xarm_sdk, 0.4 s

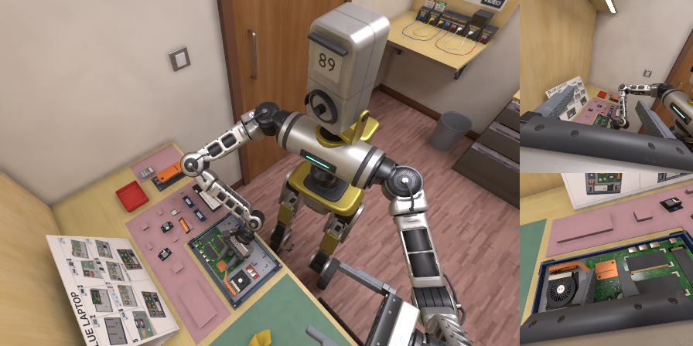R 432 -144 29, 73 -16 -67, -21 -98 0, 37. L 453 205 530, 5 -100 -7, -100 -4 -3, 110. Base. Camera 596 182 1020, -46 -38 -80, -61 79 -3
right.set_servo_cartesian([432.4, -143.8, 28.8, 179.6, -48.3, -11.7])
right.set_gripper_position(284)
left.set_servo_cartesian([453.0, 204.7, 530.2, -153.8, -85.5, -113.7])
left.set_gripper_position(850)
base.move(0.0, 0.0, 0.0)

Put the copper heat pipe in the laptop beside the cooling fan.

right.set_servo_cartesian([432.0, -143.9, 28.1, 179.6, -48.3, -11.7])
right.set_gripper_position(400)
left.set_servo_cartesian([453.0, 204.6, 530.2, -153.9, -85.5, -113.6])
